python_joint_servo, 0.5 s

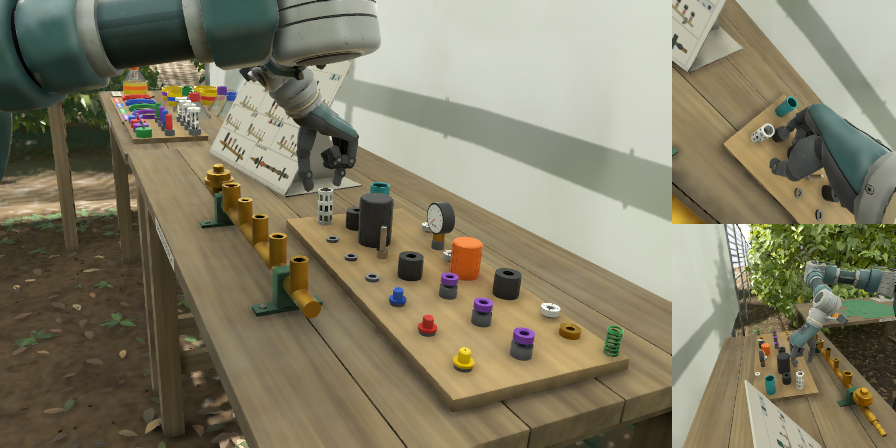R joints 103 31 -107 110 -120 66 -100, 548 2 103, -1 -1 -100, 99 15 -1, 26, tips 15 18 124, 15 75 125, 6 44 74, -10 40 66, -21 39 60. Torso joints 661. Base. Camera 95 -815 369, 48 81 -34, 87 -49 4
arm.servo_j([1.793, 0.542, -1.869, 1.922, -2.098, 1.159, -1.749])
arm.gripper.move(0.026)
arm.move_thumb(0.015, 0.018, 0.124)
arm.move_index(0.015, 0.075, 0.125)
arm.move_middle(0.006, 0.044, 0.074)
arm.move_ring(-0.010, 0.040, 0.066)
arm.move_little(-0.021, 0.039, 0.060)
torso.move(0.661)
base.move(0.000, 0.000, 0.000)

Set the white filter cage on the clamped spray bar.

arm.servo_j([1.755, 0.454, -1.863, 1.803, -2.099, 1.119, -1.789])
arm.move_middle(0.006, 0.043, 0.075)
arm.move_ring(-0.010, 0.040, 0.067)
